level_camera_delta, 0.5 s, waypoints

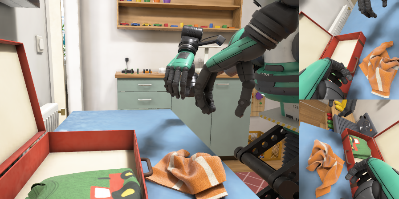R 112 103 732, 0 100 1, -46 1 -89, 40, tips 15 19 124, 21 74 126, 4 74 125, -13 74 121, -28 77 109. L 147 90 444, 0 100 0, 80 0 -60, 40, tips 15 -19 124, 21 -74 125, 4 -74 125, -13 -75 122, -27 -77 109. Base. Camera 304, 0 17 99, 100 -1 0

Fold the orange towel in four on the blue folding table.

R497518498499515500489t500506500i500495500m500496500r500494500l500494500 L500500500500500500501t500500500i500500500m500500500r500500500l500500500 B500500500
